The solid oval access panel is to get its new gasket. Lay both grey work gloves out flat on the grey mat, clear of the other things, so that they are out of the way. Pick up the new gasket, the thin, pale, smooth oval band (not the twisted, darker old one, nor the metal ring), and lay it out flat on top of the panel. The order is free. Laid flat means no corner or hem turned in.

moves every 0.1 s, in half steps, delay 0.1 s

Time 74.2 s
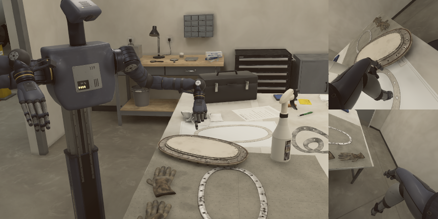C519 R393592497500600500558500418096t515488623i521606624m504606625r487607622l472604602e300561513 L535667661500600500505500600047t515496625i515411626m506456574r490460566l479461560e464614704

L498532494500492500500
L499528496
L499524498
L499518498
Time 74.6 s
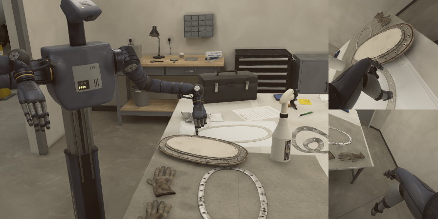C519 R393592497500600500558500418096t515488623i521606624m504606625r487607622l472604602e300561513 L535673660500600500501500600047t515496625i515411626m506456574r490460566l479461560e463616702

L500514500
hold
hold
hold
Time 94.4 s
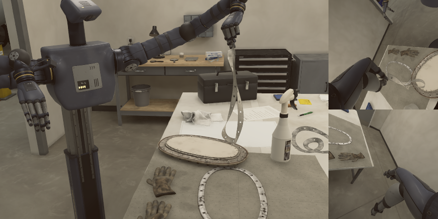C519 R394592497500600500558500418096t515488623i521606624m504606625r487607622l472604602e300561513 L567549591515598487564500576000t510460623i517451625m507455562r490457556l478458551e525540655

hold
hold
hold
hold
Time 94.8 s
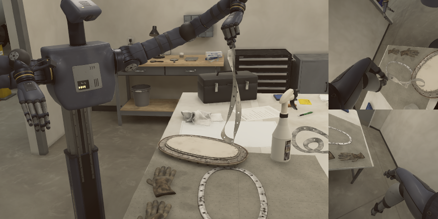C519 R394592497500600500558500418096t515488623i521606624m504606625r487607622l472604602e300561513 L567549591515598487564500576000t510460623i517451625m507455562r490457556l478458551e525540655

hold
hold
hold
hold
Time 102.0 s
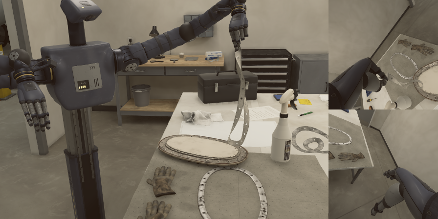C519 R394592497500600500558500418096t515488623i521606624m504606625r487607622l472604602e300561513 L573551587516599495528500596000t509460623i517451625m507455562r490457556l478458551e525540657

L515504488501470502500
L517504487501468502500i509539473
L516504486500468500500
L516504486498468501500t515472483i506525481
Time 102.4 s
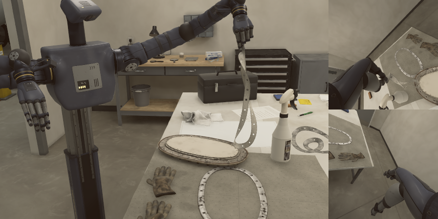C519 R394592497500600500558500418096t515488623i521606624m504606625r487607622l472604602e300561513 L577552584515599500504500600000t504449618i520465618m507455562r490457556l478458551e524539657

L515506488499468503500t515474486
L516504490501470502500t515476487i504516486
L516504490501470502500t515478488i503513488
L515504488498470501500i503513489
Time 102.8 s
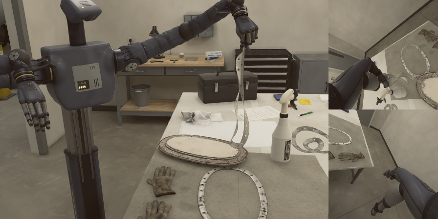C519 R394592497500600500558500418096t515488623i521606624m504606625r487607622l472604602e300561513 L580553582513599503481500598000t505443615i522474613m506453562r490457556l478458551e524538656

L516506490498472501500t514481489i503511491
L514504491499474503500t512482490
L514502491499474503500i503512490
L512504491500476500500e503500490
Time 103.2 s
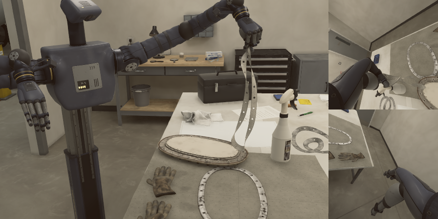C519 R394592497500600500558500418096t515488623i521606624m504606625r487607622l472604602e300561513 L583554580510599504461500592000t507441615i521474613m506453563r490457556l478458551e524537655

L512504491500478500500
L510504492500480500500i503513489
L509502495498482501500
L505500496
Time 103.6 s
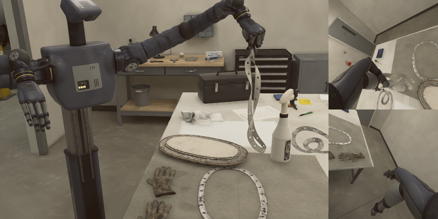C519 R394592497500600500558500418096t515488623i521606624m504606625r487607622l472604602e300561513 L586555578509599505447500585000t507441615i521473614m506452563r490457556l478458551e524537653

L502500499500496500500
hold
hold
hold
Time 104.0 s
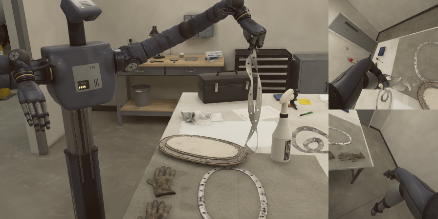C519 R394592497500600500558500418096t515488623i521606624m504606625r487607622l472604602e300561513 L586555578508600505444500583000t507441614i521473614m506452563r490457556l478458551e524536653

hold
hold
hold
Lt511483491
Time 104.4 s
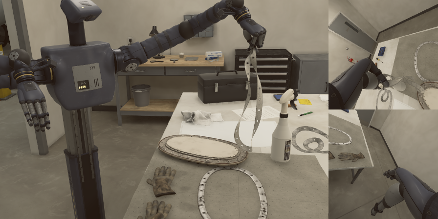C519 R394592497500600500558500418096t515488623i521606624m504606625r487607622l472604602e300561513 L586555578508599505444500583000t507441614i521474614m506452563r490457556l478458551e524537653

hold
Lm500502500
Lt511483490
hold
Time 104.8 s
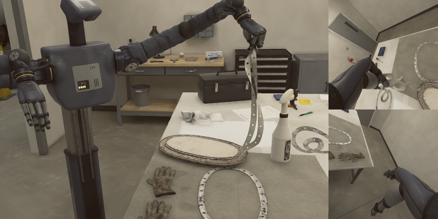C519 R394592497500600500558500418096t515488623i521606624m504606625r487607622l472604602e300561513 L586555578508599505444500583000t507441615i521474613m506452563r490457556l478458551e524537653

hold
hold
hold
hold
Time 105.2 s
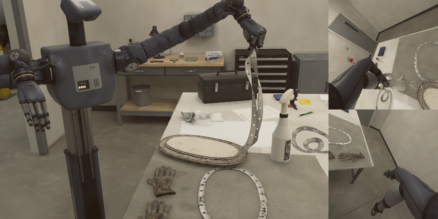C519 R394592497500600500558500418096t515488623i521606624m504606625r487607622l472604602e300561513 L586555578508599505444500583000t507441615i521474613m506452563r490457556l478458551e524537653

hold
hold
hold
hold
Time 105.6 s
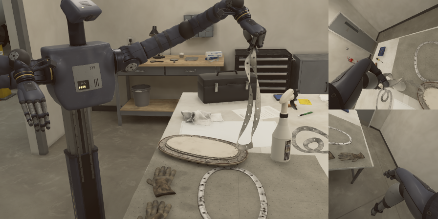C519 R394592497500600500558500418096t515488623i521606624m504606625r487607622l472604602e300561513 L586555578508599505444500583000t507441615i522474613m506452563r490457556l478458551e524537653

hold
hold
hold
hold
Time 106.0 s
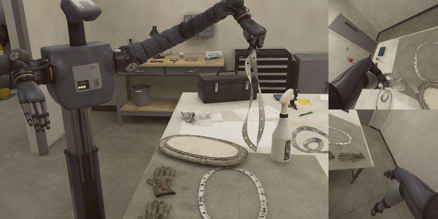C519 R394592497500600500558500418096t515488623i521606624m504606625r487607622l472604602e300561513 L586555578508599505444500583000t507441615i522474613m506452563r490457556l478458551e524537653

hold
hold
hold
hold
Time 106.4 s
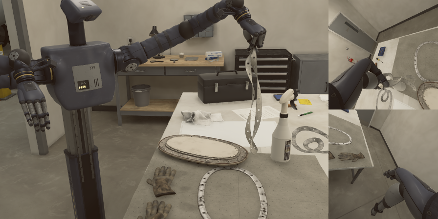C519 R394592497500600500558500418096t515488623i521606624m504606625r487607622l472604602e300561513 L586555578508599505444500583000t507441615i522474613m506452563r490457556l478458551e524537653

hold
hold
hold
Li503511490
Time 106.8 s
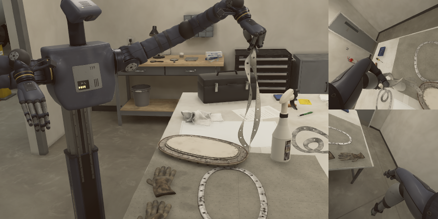C519 R394592497500600500558500418096t515488623i521606624m504606625r487607622l472604602e300561513 L586555578508599505444500583000t507441615i522474613m506452563r490457556l478458551e524537653

hold
hold
Li502510492
hold
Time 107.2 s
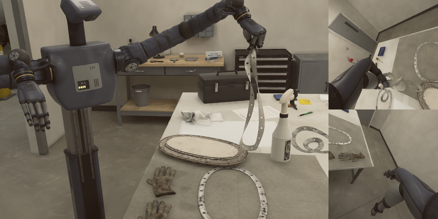C519 R394592497500600500558500418096t515488623i521606624m504606625r487607622l472604602e300561513 L586555578508599505444500583000t507441615i522475612m506452563r490457556l478458551e524537653

hold
Li503512490
hold
hold
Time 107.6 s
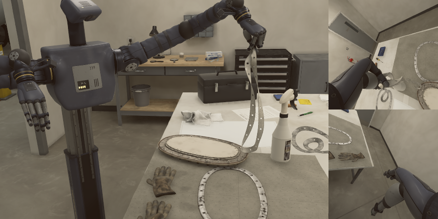C519 R394592497500600500558500418096t515488623i521606624m504606625r487607622l472604602e300561513 L586555578508599505444500583000t507441615i521474613m506452563r490457556l478458551e524537653

hold
hold
hold
hold
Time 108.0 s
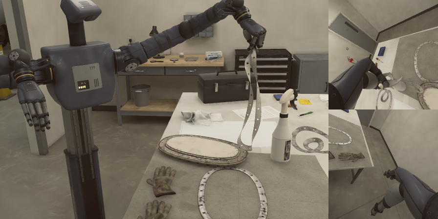C519 R394592497500600500558500418096t515488623i521606624m504606625r487607622l472604602e300561513 L586555578508599505444500583000t507441615i522474613m506452563r490457556l478458551e524537653

hold
hold
hold
hold
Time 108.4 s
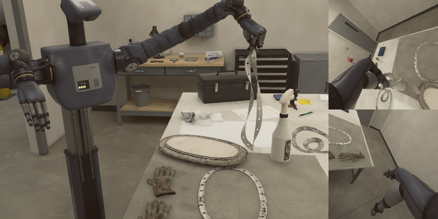C519 R394592497500600500558500418096t515488623i521606624m504606625r487607622l472604602e300561513 L586555578508599505444500583000t507441615i522474613m506452563r490457556l478458551e524537653

hold
hold
hold
hold
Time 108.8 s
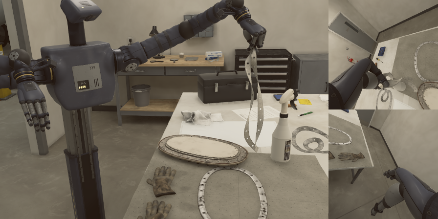C519 R394592497500600500558500418096t515488623i521606624m504606625r487607622l472604602e300561513 L586555578508599505444500583000t507441615i522474613m506452563r490457556l478458551e524537653

hold
hold
hold
hold
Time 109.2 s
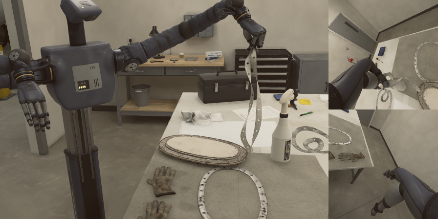C519 R394592497500600500558500418096t515488623i521606624m504606625r487607622l472604602e300561513 L586555578508599505444500583000t507441615i522474613m506452563r490457556l478458551e524537653

hold
hold
hold
hold
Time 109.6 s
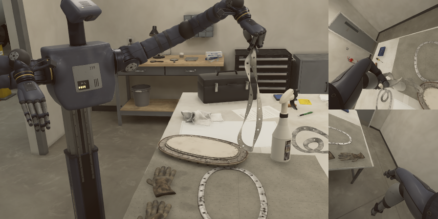C519 R394592497500600500558500418096t515488623i521606624m504606625r487607622l472604602e300561513 L586555578508599505444500583000t507441615i522474613m506452563r490457556l478458551e524537653

hold
hold
hold
hold
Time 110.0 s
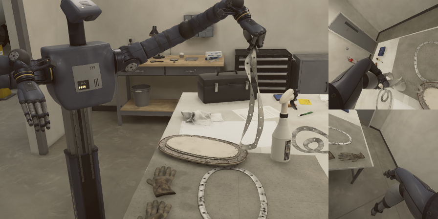C519 R394592497500600500558500418096t515488623i521606624m504606625r487607622l472604602e300561513 L586555578508599505444500583000t507441615i522475613m506452563r490457556l478458551e524537653

hold
hold
hold
hold
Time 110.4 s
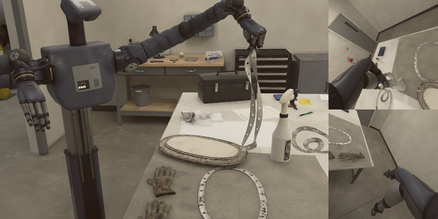C519 R394592497500600500558500418096t515488623i521606624m504606625r487607622l472604602e300561513 L586555578508599505444500583000t507441615i522475613m506452563r490457556l478458551e524537653

hold
hold
hold
hold
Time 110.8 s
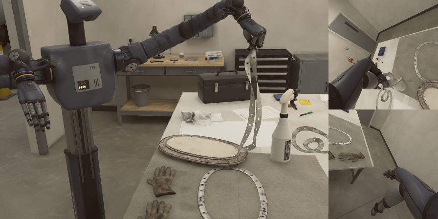C519 R394592497500600500558500418096t515488623i521606624m504606625r487607622l472604602e300561513 L586555578508599505444500583000t507441615i522475613m506452563r490457556l478458551e524537653

hold
hold
hold
hold
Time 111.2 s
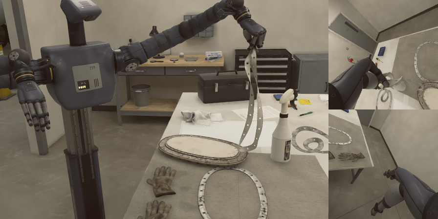C519 R394592497500600500558500418096t515488623i521606624m504606625r487607622l472604602e300561513 L586555578508599505444500583000t507441615i522475612m506452563r490457556l478458551e524537653

hold
hold
hold
hold
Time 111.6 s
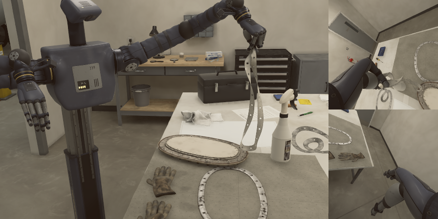C519 R394592497500600500558500418096t515488623i521606624m504606625r487607622l472604602e300561513 L586555578508599505444500583000t507441615i522475612m506452563r490457556l478458551e524537653

hold
hold
hold
hold
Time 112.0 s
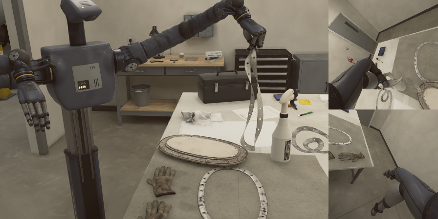C519 R394592497500600500558500418096t515488623i521606624m504606625r487607622l472604602e300561513 L586555578508599505444500583000t507441615i522475612m506452563r490457556l478458551e524537653

hold
hold
hold
hold
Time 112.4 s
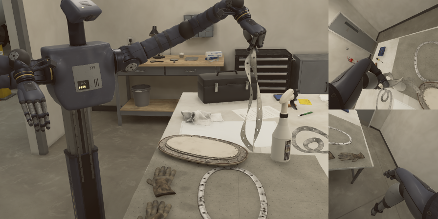C519 R394592497500600500558500418096t515488623i521606624m504606625r487607622l472604602e300561513 L586555578508599505444500583000t507441615i522475612m506452563r490457556l478458551e524537653

hold
hold
Li502510491
hold
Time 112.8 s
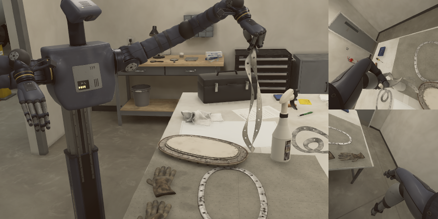C519 R394592497500600500558500418096t515488623i521606624m504606625r487607622l472604602e300561513 L586555578508599505444500583000t507441615i522475612m506452563r490457556l478458551e524537653

hold
hold
hold
hold
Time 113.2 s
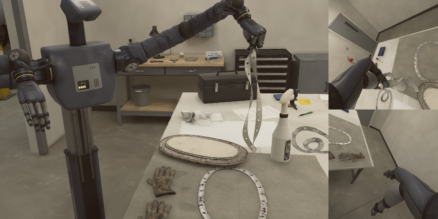C519 R394592497500600500558500418096t515488623i521606624m504606625r487607622l472604602e300561513 L586555578508599505444500583000t507441615i522475612m506452563r490457556l478458551e524537653

hold
hold
hold
hold
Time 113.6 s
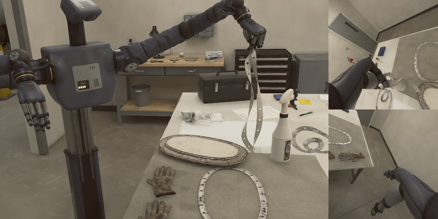C519 R394592497500600500558500418096t515488623i521606624m504606625r487607622l472604602e300561513 L586555578508599505444500583000t507441615i522475612m506452563r490457556l478458551e524537653

hold
hold
hold
hold
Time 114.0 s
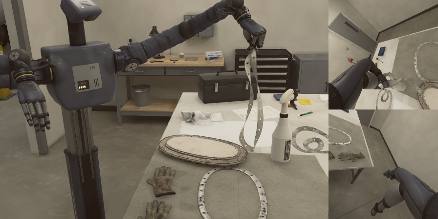C519 R394592497500600500558500418096t515488623i521606624m504606625r487607622l472604602e300561513 L586555578508599505444500583000t507441615i522475612m506452563r490457556l478458551e524537653

hold
hold
hold
hold
